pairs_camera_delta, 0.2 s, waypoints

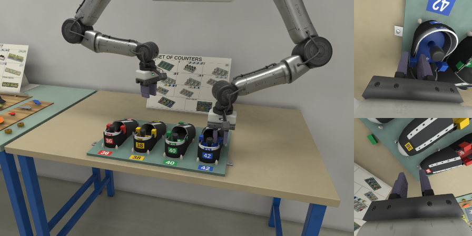R -118 -104 1159, -1 92 40, -63 30 -71, 30. L 157 76 997, -2 93 37, -97 -11 21, 23. Base. Camera 538, 2 -92 -39

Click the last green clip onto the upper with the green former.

R: position x=+0 y=+0 z=+0 rotation rx=+0.1 ry=+0.0 rz=-0.1 | L: position x=+0 y=-15 z=-5
